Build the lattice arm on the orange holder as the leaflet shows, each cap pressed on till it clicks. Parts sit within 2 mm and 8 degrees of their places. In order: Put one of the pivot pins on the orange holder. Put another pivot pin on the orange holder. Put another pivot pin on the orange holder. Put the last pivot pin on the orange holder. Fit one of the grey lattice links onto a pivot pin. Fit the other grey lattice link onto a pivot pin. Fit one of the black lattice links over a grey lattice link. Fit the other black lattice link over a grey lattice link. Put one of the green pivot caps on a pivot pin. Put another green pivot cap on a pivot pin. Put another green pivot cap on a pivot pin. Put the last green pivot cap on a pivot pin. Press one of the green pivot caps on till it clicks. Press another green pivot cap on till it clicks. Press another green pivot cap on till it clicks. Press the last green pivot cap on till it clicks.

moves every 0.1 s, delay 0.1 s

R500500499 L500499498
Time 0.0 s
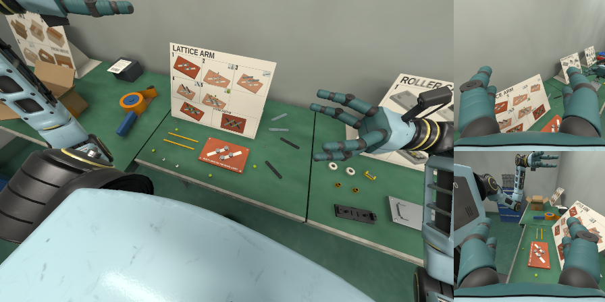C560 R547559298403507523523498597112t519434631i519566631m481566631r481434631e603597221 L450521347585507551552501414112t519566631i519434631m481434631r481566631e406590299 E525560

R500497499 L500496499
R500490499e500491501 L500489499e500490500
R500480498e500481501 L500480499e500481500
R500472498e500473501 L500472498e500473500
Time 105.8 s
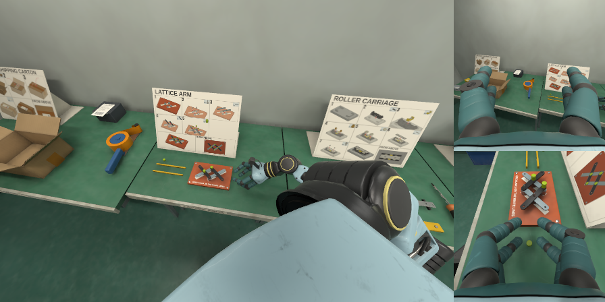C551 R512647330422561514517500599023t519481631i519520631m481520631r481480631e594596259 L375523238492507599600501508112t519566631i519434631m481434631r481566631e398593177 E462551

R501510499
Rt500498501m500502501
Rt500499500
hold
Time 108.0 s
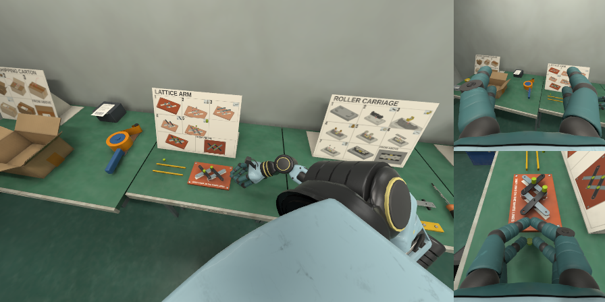C551 R507645331422562514517500599000t519495631i519508631m481513631r481488631e594598262 L375523238492507599600501508112t519566631i519434631m481434631r481566631e398593177 E462551

R439477507
R442480505
R450485501
R464494499
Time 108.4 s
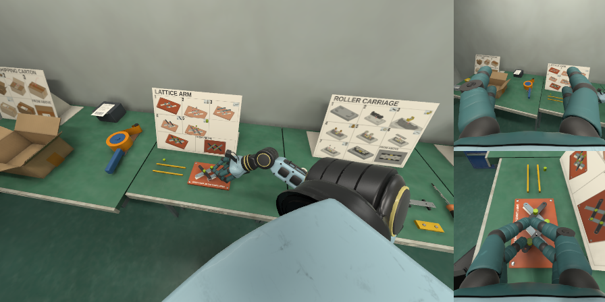C551 R489638333422562514517500599000t519495631i519508631m481512631r481488631e587605273 L375523238492507599600501508112t519566631i519434631m481434631r481566631e398593177 E462551

R479506498
R491512498i500496498
R498511499
R500507499
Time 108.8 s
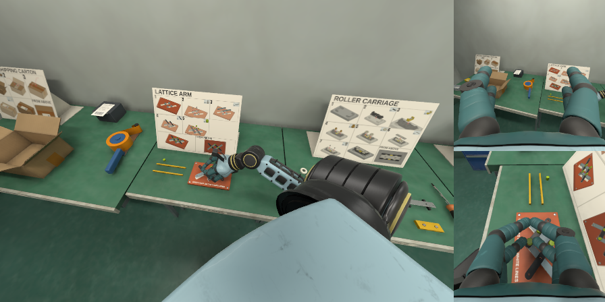C551 R479638333422562514517500599000t519495631i519508631m481512631r481488631e581610277 L375523238492507599600501508112t519566631i519434631m481434631r481566631e398593177 E462551

hold
R501502499t500502499
hold
hold
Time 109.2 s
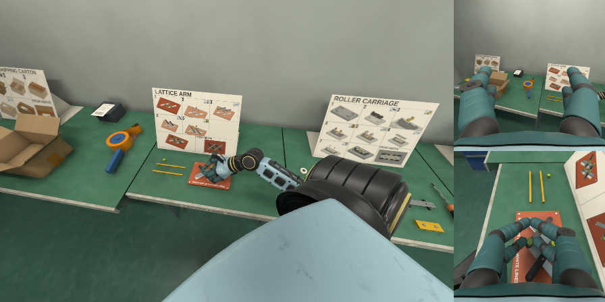C551 R479640333422561514517500599000t519495631i519508631m481512631r481488631e581610277 L375523238492507599600501508112t519566631i519434631m481434631r481566631e398593177 E462551

hold
R502501500
R502502499
R502504499
R501505499
R501506500
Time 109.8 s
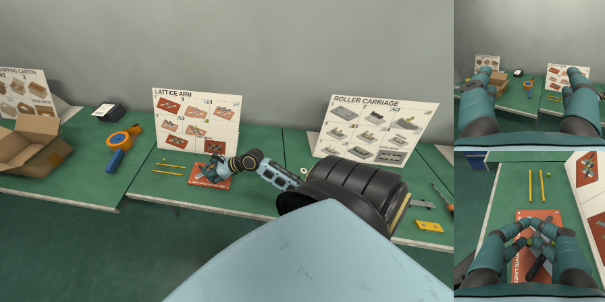C551 R479641333422561514517500599000t519495631i519508631m481512631r481488631e581610276 L375523238492507599600501508112t519566631i519434631m481434631r481566631e398593177 E462551

R501505500
R501504500i500497498
R501503499
hold
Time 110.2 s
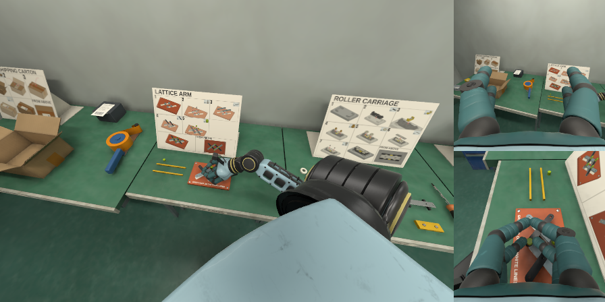C551 R479643333422561514517500599000t519495631i519508631m481512631r481488631e581610276 L375523238492507599600501508112t519566631i519434631m481434631r481566631e398593177 E462551

hold
hold
hold
Re508493512
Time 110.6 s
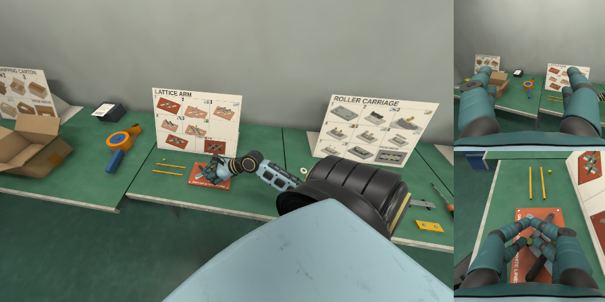C551 R479643333422561514517500599000t519495631i519508630m481512631r481488631e581610276 L375523238492507599600501508112t519566631i519434631m481434631r481566631e398593177 E462551

Re517483526
Re523474538
R501500500e523469542
Re520466543
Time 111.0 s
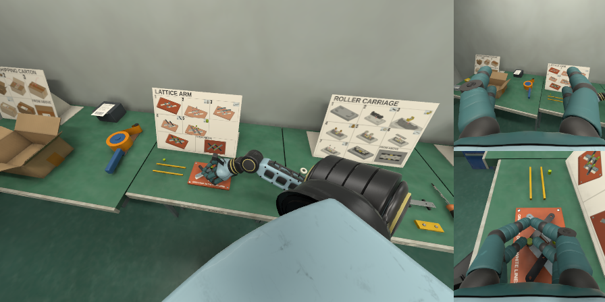C551 R479643333422562514517499598000t519495631i519508630m481512631r481488631e585606282 L375523238492507599600501508112t519566631i519434631m481434631r481566631e398593177 E462551

Re515466542
Rt500499500i500499500m500497499r500503499e510472533
R501499500499499500500t500490501i500507501m500503500r500496500
R501495500t500483500i500514501m500509500r500491500
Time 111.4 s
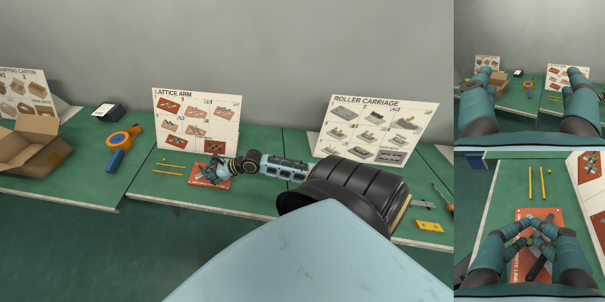C551 R479643333422562514517499598000t519495631i519509630m481513631r481488631e591595295 L375523238492507599600501508112t519566631i519434631m481434631r481566631e398593177 E462551

R501489500t500483500i500515501m500510500r500489500
R495482502500504501500i500510500
R486476505501510501500m500504500r500495500
R474477511501516502500t500499500
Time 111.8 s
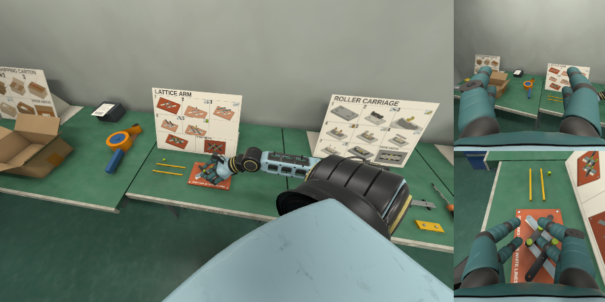C551 R479641333422562514517500598028t519478631i519522631m481521631r481479631e592593298 L375523238492507599600501508112t519566631i519434631m481434631r481566631e398593177 E462551

R464481517501520502500t500501500
R457487521501523502500t500501500
R453492522501524502500
R452495522501524502500
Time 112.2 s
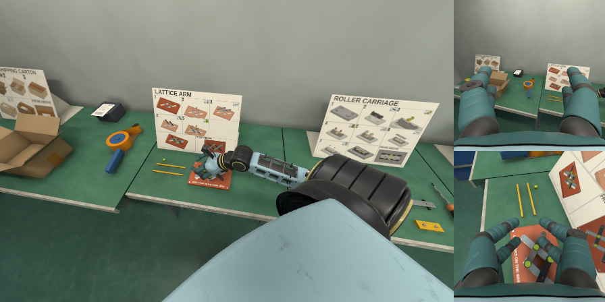C551 R469635338426560529536500593030t519477631i519523631m481522631r481477631e579607291 L375523238492507599600501508112t519566631i519434631m481434631r481566631e398593177 E462551

R451497521501524502500
R451498521501524502500e423522484
R451499521502524501500
R451501521502524501500
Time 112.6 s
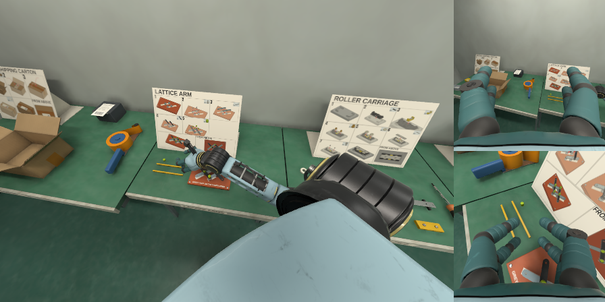C551 R453634347435559548560501580030t519477631i519523631m481523631r481477631e555619285 L375523238492507599600501508112t519566631i519434631m481434631r481566631e398593177 E462551

R451503521502523501500
R451505521502523501500e427490493
R452507520502523501500e432483502
R454511518502522501500e439478512
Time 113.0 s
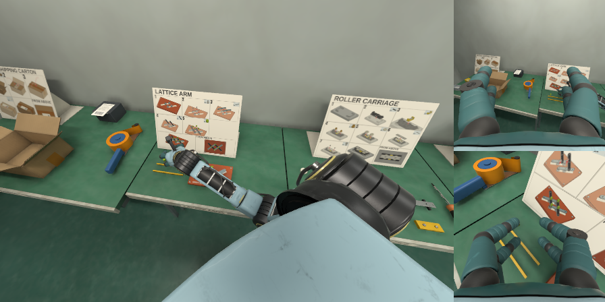C551 R438635355450557565579500561030t519477631i519523631m481523631r481477631e530619282 L375523238492507599600501508112t519566631i519434631m481434631r481566631e398593177 E462551

R459515516502521501500e447474521
R469518512502517501500e460475523
R482519508502513501500e473480518
R493516504
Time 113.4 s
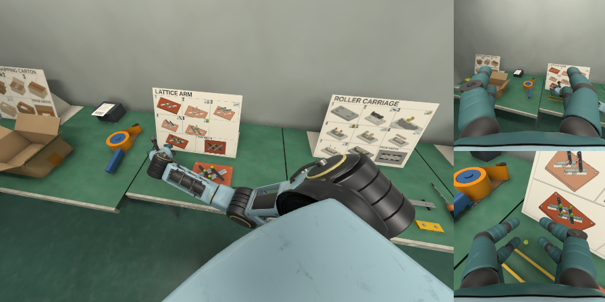C551 R424639361466555576591500540030t519477631i519523631m481523631r481477631e512612288 L375523238492507599600501508112t519566631i519434631m481434631r481566631e398593177 E462551

R499511501
R501506500500501500500
hold
hold
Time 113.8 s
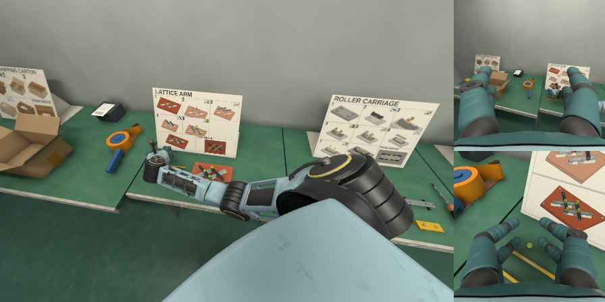C551 R422644362471554579594500534030t519477631i519523631m481523631r481477631e509609290 L375523238492507599600501508112t519566631i519434631m481434631r481566631e398593177 E462551

hold
hold
R501505500t500502500i500498500m500497500r500502500
R501512501i500497499m500496499r500503499
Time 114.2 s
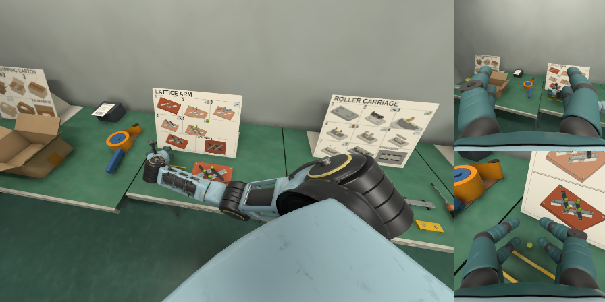C551 R422644362471554579594500534030t519478631i519523631m481522631r481477631e509609290 L375523238492507599600501508112t519566631i519434631m481434631r481566631e398593177 E462551

R501518501t500506499i500491498m500491498r500509498
R501519500t500501500i500498500m500498500r500502500
R501515500t500505498i500493498m500493498r500507498
R501509499t500501500i500500501m500499500r500500501
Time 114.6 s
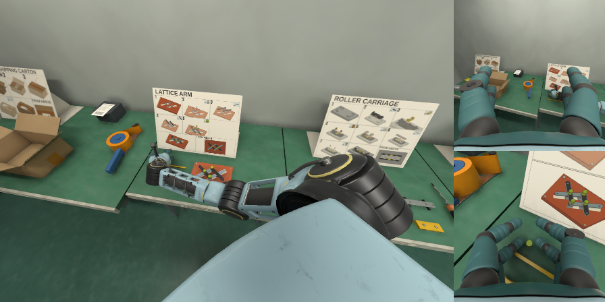C551 R422650363472554579594500534021t519481631i519518630m481517630r481482630e508608290 L375523238492507599600501508112t519566631i519434631m481434631r481566631e398593177 E462551

Rt500505499i500494498m500493498r500506498
Rt500499501i500500501m500500501r500500501
Rt500498501i500502501m500504501r500498501
Rm500506502
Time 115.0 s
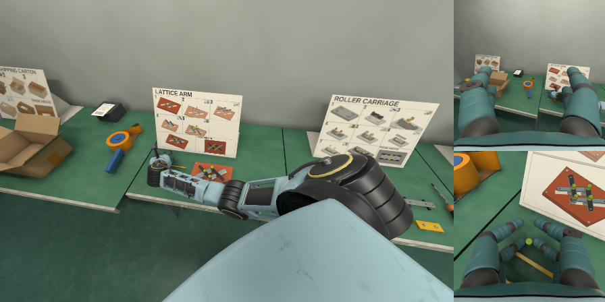C551 R422651363471554579594500534015t519484630i519515630m481513630r481485630e507608291 L375523238492507599600501508112t519566631i519434631m481434631r481566631e398593177 E462551

Ri500503501r500497501
hold
Rt500505500i500496500m500496500r500504500
Rm500495500
R501500500
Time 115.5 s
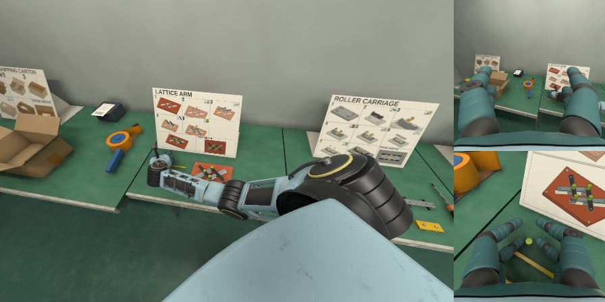C551 R422651363471554579594500534017t519484631i519517631m481517631r481483631e507608291 L375523238492507599600501508112t519566631i519434631m481434631r481566631e398593177 E462551

Rt500505500i500496500m500495500r500504500
Rt500505500i500496500m500495500r500504500
Rt500505500i500496500m500495500r500504500
Rt500505500i500496500m500499499r500499500
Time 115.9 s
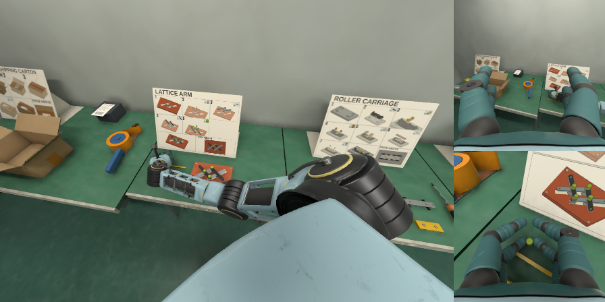C551 R421651363471554579594500534006t519490631i519512631m481513632r481487631e507608291 L375523238492507599600501508112t519566631i519434631m481434631r481566631e398593177 E462551

Rt500505500i500496500m500500499r500499500
Rt500504500i500496500
Ri500496500
R502496500t500501500i500497500r500501500
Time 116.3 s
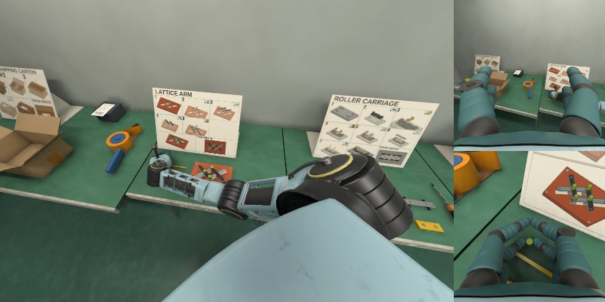C551 R421651363471554579594500534000t519494631i519509631m481514631r481487631e507608291 L375523238492507599600501508112t519566631i519434631m481434631r481566631e398593177 E462551

R502489500500499500500t500504498i500495498m500494498r500506498
R509483498500497500500t500504498r500505498
R520478496500494501500r500506498
R536478492500491501500
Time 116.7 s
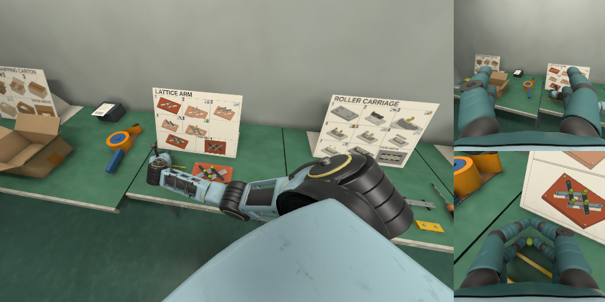C551 R423648362470555578593500536000t519495631i519508631m481513631r481488631e509609290 L375523238492507599600501508112t519566631i519434631m481434631r481566631e398593177 E462551

R550479489500487501500e563527494
R560482485501485500500e575524496
R565483483501484500500e583516499
R567485481501483500500
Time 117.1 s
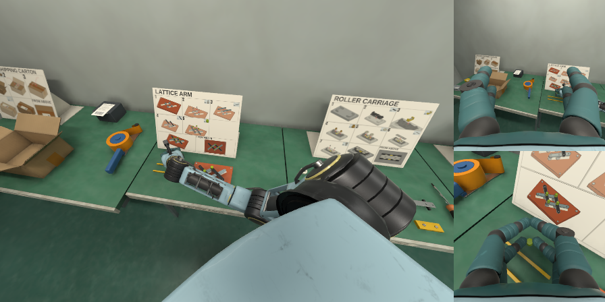C551 R438642358459555573587501549000t519495631i519508631m481513631r481488631e527617288 L375523238492507599600501508112t519566631i519434631m481434631r481566631e398593177 E462551

R567486480501483500500
R567487479500482500500
R567488477500482500500i500496498e591475506
R566489476500482500500e591463507
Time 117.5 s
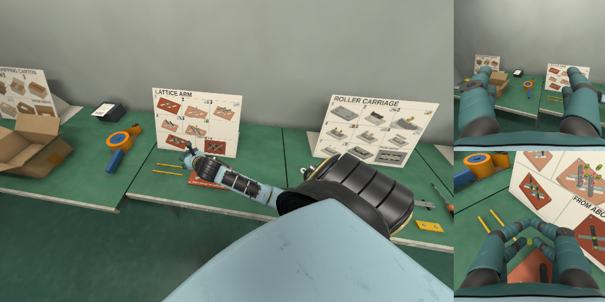C551 R459637351446554564576500565000t519495631i519508631m481513631r481488631e556618287 L375523238492507599600501508112t519566631i519434631m481434631r481566631e398593177 E462551

R565490474500483500500e589450506
R559494474500484500500e579443504
R552501475500485500500i500496498
R539509480500487500500t500502498
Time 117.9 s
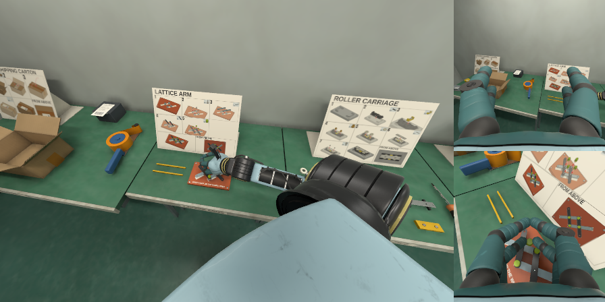C551 R479635343435554553563500578000t519495631i519508631m481513631r481488631e585604288 L375523238492507599600501508112t519566631i519434631m481434631r481566631e398593177 E462551

R526515487500490500500t500502498
R514516493t500502499
R506512498
R503507499500499500500
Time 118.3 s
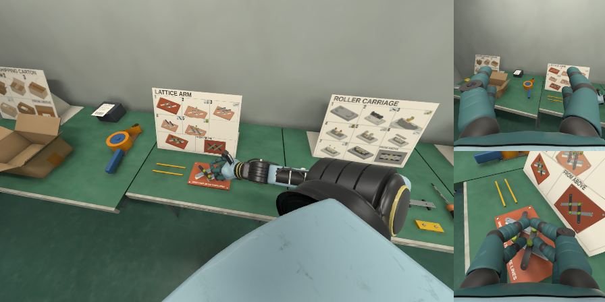C551 R487639338429554546554500584000t519495630i519508630m481513631r481488631e596592288 L375523238492507599600501508112t519566631i519434631m481434631r481566631e398593177 E462551

R501503500
Ri500497499
R501501500
hold
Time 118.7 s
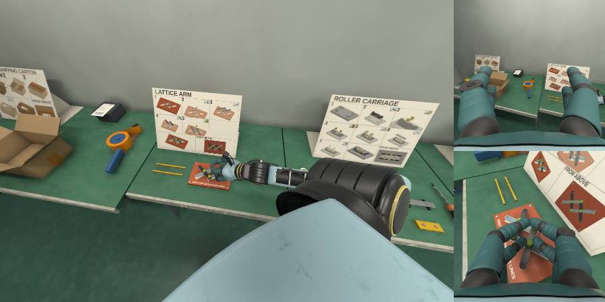C551 R488640338429554545554500584000t519495631i519508631m481513631r481488631e596592287 L375523238492507599600501508112t519566631i519434631m481434631r481566631e398593177 E462551

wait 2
R500501499
R500502499
R500504499t500502499
R500505499
R500505499
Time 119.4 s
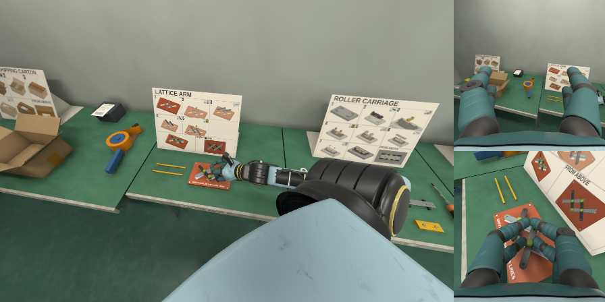C551 R488641338429554545554500584000t519495631i519508631m481513631r481488631e596593287 L375523238492507599600501508112t519566631i519434631m481434631r481566631e398593177 E462551

R500505499
R501504500
R501503500
hold
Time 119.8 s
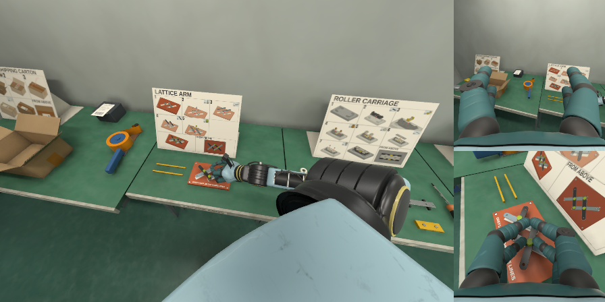C551 R487643338429554545554500584000t519495631i519508631m481513631r481488631e596594286 L375523238492507599600501508112t519566631i519434631m481434631r481566631e398593177 E462551

hold
hold
R501500500500499500500
R501499500t500497500i500502499m500498499r500501499
